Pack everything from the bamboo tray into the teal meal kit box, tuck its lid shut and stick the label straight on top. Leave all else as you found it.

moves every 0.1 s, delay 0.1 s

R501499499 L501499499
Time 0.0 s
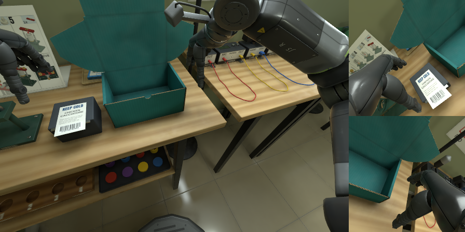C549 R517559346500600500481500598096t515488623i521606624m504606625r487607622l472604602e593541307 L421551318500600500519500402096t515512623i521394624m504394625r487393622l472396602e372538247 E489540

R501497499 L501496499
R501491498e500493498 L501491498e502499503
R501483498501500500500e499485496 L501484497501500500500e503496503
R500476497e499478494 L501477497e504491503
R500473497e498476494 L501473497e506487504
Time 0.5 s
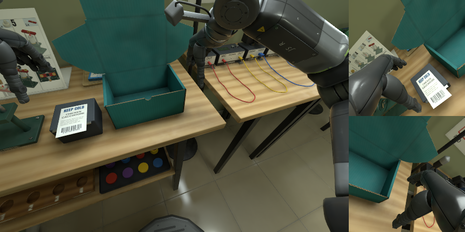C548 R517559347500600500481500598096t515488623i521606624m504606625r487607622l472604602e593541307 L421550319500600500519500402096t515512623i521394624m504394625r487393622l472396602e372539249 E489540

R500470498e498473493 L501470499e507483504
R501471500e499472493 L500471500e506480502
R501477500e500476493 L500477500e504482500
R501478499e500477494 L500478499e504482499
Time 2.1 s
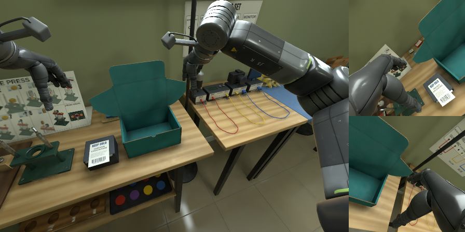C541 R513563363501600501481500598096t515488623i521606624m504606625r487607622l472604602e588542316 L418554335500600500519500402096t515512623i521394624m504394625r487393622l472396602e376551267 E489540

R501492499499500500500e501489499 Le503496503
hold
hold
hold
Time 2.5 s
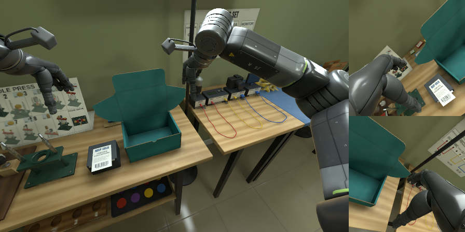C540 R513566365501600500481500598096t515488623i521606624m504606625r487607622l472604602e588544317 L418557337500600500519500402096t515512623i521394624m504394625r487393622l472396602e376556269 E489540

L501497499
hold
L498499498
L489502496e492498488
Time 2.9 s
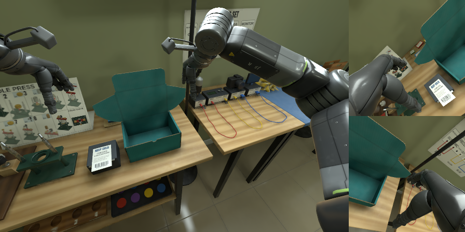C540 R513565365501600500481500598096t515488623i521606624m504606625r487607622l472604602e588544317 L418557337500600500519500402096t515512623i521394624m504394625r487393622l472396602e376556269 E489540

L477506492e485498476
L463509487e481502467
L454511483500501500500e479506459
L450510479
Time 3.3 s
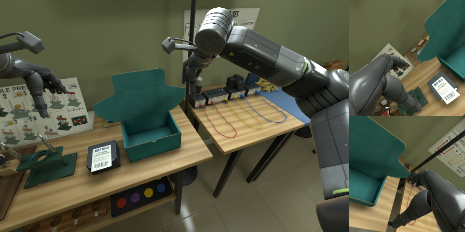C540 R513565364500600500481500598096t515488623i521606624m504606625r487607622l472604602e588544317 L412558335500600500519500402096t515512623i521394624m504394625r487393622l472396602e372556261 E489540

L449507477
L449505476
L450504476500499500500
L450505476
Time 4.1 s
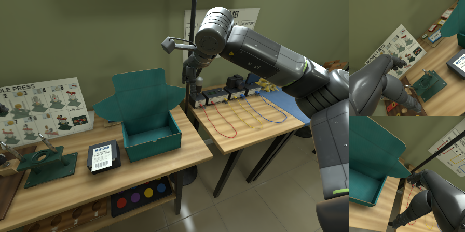C540 R513565365501600500481500598096t515488623i521606624m504606625r487607622l472604602e588544317 L371565318500600500518500402096t515512623i521394624m504394625r487393622l472396602e362557228 E489540

L478501488
L490500494
L497499498
hold
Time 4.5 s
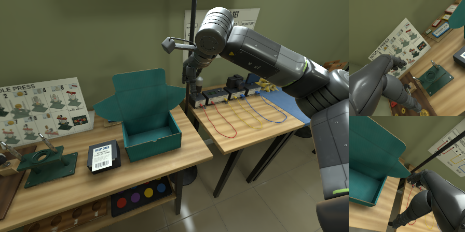C540 R513565365501600500481500598096t515488623i521606624m504606625r487607622l472604602e589544317 L361566313500600500518500402096t515512623i521394624m504394625r487393622l472396602e362556222 E489540

hold
hold
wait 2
L503497498
hold
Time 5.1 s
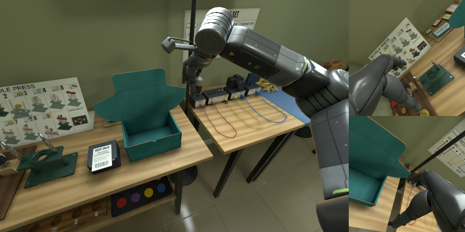C540 R513565365501600500481500598096t515488623i521606624m504606625r487607622l472604602e589544317 L361566314500600500518500402096t515512623i521394624m504394625r487393622l472396602e362556222 E489540

hold
hold
hold
B501503494
B503507483
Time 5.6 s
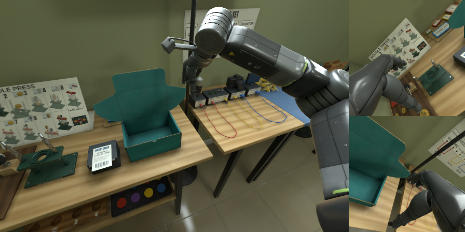C540 R513565365501600500481500598096t515488623i521606624m504606625r487607622l472604602e588544317 L361566313500600500518500402096t515512623i521394624m504394625r487393622l472396602e362556222 E489540

B505512470
B506517458
B508522448
B510525439
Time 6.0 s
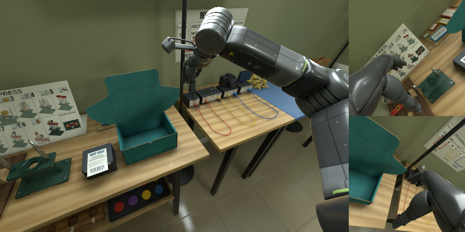C540 R513565365500600500481500598096t515488623i521606624m504606625r487607622l472604602e588544317 L361566313500600500519500402096t515512623i521394624m504394625r487393622l472396602e361556222 E489540

B512528431
B513530425
B514532420
B514533420
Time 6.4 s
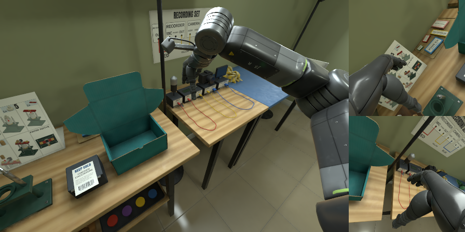C540 R513565365501600500481500598096t515488623i521606624m504606625r487607622l472604602e588544318 L361566313500600500518500402096t515512623i521394624m504394625r487393622l472396602e362556222 E489540

B514533419
B513532422
B512529427
B511527434
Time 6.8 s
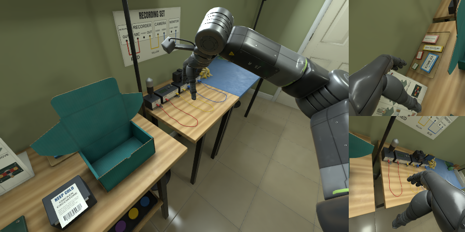C540 R513565365501600500481500598096t515488623i521606624m504606625r487607622l472604602e589544317 L361566313500600500518500402096t515512623i521394624m504394625r487393622l472396602e363556222 E489540

B510524441
B508520451
B506515461
B504511474
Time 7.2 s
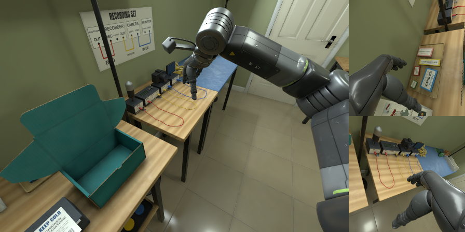C540 R514565365501600500481500598096t515488623i521606624m504606625r487607622l472604602e590544316 L362566313500600500518500402096t515512623i521394624m504394625r487393622l472396602e362556224 E489540

B502506487
hold
hold
hold
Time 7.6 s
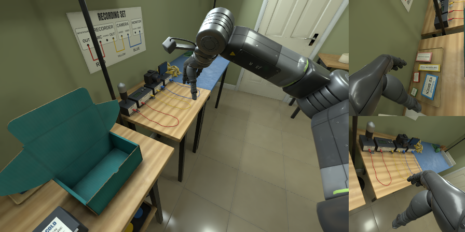C540 R514565365501600500481500598096t515488623i521606624m504606625r487607622l472604602e590544317 L362566313500600500518500402096t515512623i521394624m504394625r487393622l472396602e363556221 E489540

hold
hold
E503500
E520502
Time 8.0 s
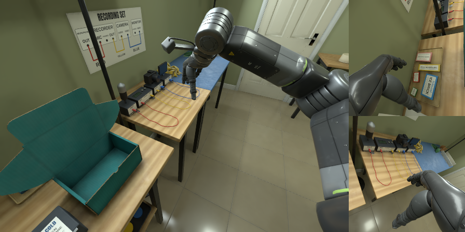C540 R513565365501600500481500598096t515488623i521606624m504606625r487607622l472604602e588544317 L361566313500600500518500402096t515512623i521394624m504394625r487393622l472396602e362556222 E489540

E550506
E585511
E614514
E629516
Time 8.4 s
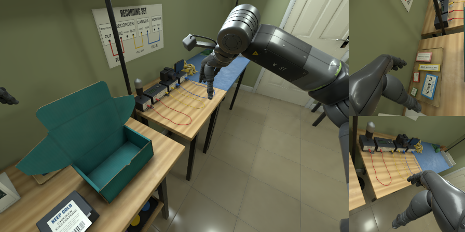C541 R528565363501600500492500600096t515488623i521606624m504606625r487607622l472604602e598544307 L371566328500600500508500400096t515512623i521394624m504394625r487393622l472396602e362556237 E496541

E628515
E611513
L501498498 E579510
hold
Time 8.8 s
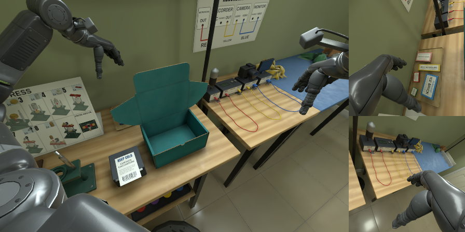C545 R596563326500600499548500588096t515488623i521606624m504606625r487607622l472604602e624542241 L446564383500600500452500412096t515512623i521394624m504394625r487393622l472396602e389554311 E529545

hold
hold
hold
hold
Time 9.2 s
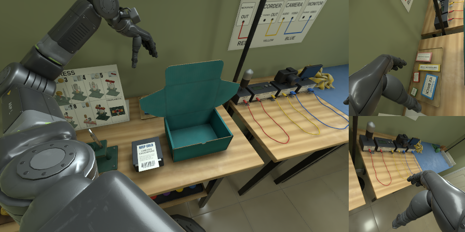C546 R610563310500600499560500580096t515488623i521606624m504606625r487607622l472604602e625542222 L470564389500600500439500421096t515512623i521394624m504394625r487393622l472396602e403554327 E537546

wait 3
Li501500500r500508501l500501501
Li502500500m501500500r500538496l502520507
Li502500500m502500500r502562471l505552498
Lr502552451l507562471
Lr503524452l505539452
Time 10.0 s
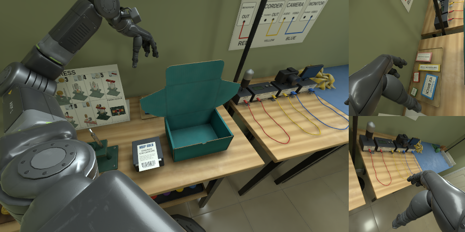C546 R610563310500600499561500580096t515488623i521606624m504606625r487607622l472604602e625542222 L470564389500600500439500421096t515512623i523395624m505394625r487436614l474422609e403554327 E537546

Ll502512463
Ll500499484
Ll501500498
L500505500500498499500t500499500i500503501r500500499l500499498
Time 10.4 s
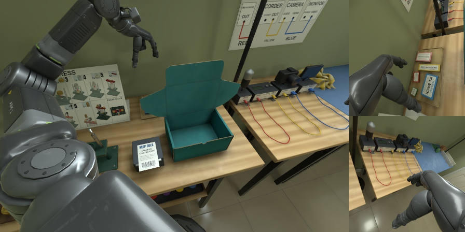C546 R610563310500600499561500580096t515488623i521606624m504606625r487607622l472604602e625542222 L470564389500600500439500421096t515512623i523394624m506394625r490460567l479462562e403554327 E537546

L500515503500495498500t500488503i500509503m500506501r500500498l500500498
L500529506499490496500t500498501i500503501m500502500r500500499
L501540509498486494500t500499500m500502500l500500499
L501549510498484493500r500500501
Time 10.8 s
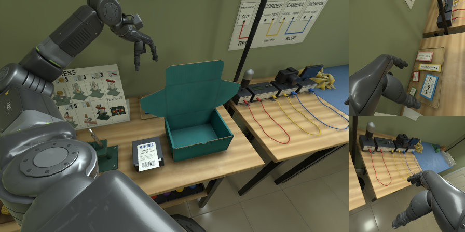C546 R610563310500600499561500580096t515488623i521606624m504606625r487607622l472604602e625542222 L470569391503600500444501417092t515506625i523400626m506397626r490460565l479461560e401554325 E537546

L501553512498483492500t500501500
L501554512499482492500
L501554512498482492500
L502554511498482492500
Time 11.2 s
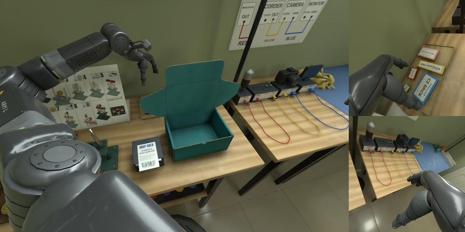C546 R610563310500600499561500580096t515488623i521606624m504606625r487607622l472604602e625542222 L471587395511599498461502408095t515509624i523400626m506397626r490460566l478461559e397553322 E537546

L502554511498483492500
L501554511499482492500
L501553512499482492500
L501552511499482492500
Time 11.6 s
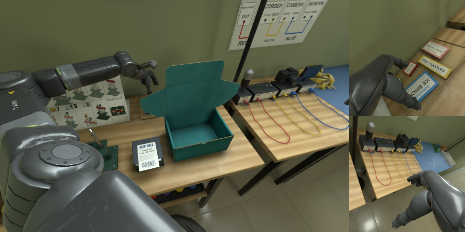C546 R610563310500600499561500580096t515488623i521606624m504606625r487607622l472604602e625542222 L472610400524597499486503401095t515509624i523400626m506397626r490460566l478461559e399557323 E537546

L502552510498483492500
L501545507499486494500
L500535504499491497500
L500522500500496499500
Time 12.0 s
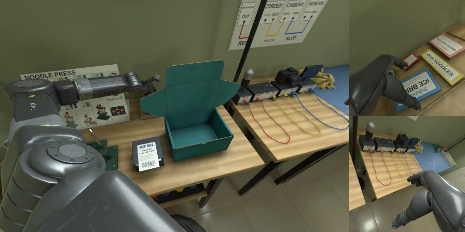C546 R610563310500600499561500580096t515488623i521606624m504606625r487607622l472604602e625542222 L473630405533594503508500400095t515509624i523400626m506397626r490460566l478461559e403564326 E537546

L500509499
hold
hold
hold
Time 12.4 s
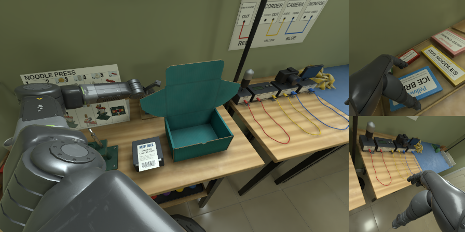C546 R610563310500600499561500580096t515488623i521606624m504606625r487607622l472604602e625542222 L473636405534594504512500401095t515509624i523400626m506397626r490460566l478461559e404567327 E537546

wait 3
L500498499
hold
hold
Le501495502
L501498499
Le502490504
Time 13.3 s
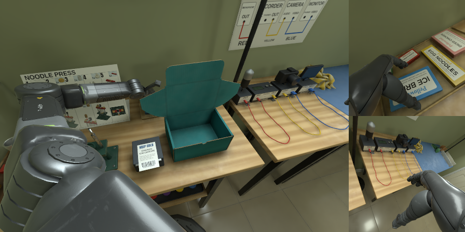C546 R610563310500600499561500580096t515488623i521606624m504606625r487607622l472604602e625542222 L473636405534594504512500401095t515509624i523400626m506397626r490460566l478461559e404566327 E537546

hold
Le502488504
hold
Le502490503
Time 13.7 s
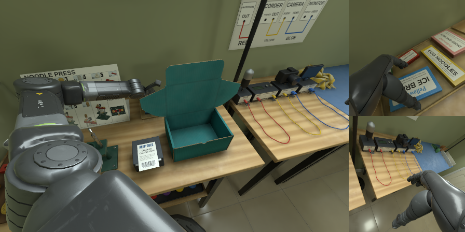C546 R610563310500600499561500580096t515488623i521606624m504606625r487607622l472604602e625542222 L473636405534594504512500401095t515509624i523400626m506397626r490460566l478461559e405563329 E537546

hold
Le502491503
Le503490504
hold
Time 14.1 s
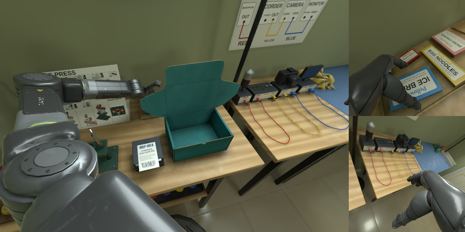C546 R610563310500600499561500580096t515488623i521606624m504606625r487607622l472604602e625542222 L473636405534594504512500401095t515509624i523400626m506397626r490460566l478461559e406560330 E537546

Le503491504
Le504489505
hold
Le504490504
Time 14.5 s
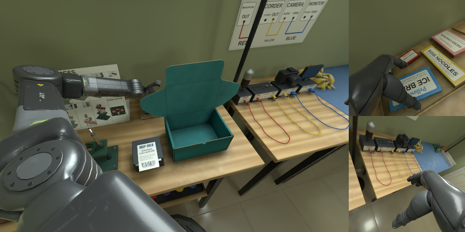C546 R610563310500600499561500580096t515488623i521606624m504606625r487607622l472604602e625542222 L473636405534594504512500401095t515509624i523400626m506397626r490460566l478461559e407556331 E537546

Re500498499 Le505489504
Re500498499 Le506486505
hold
hold
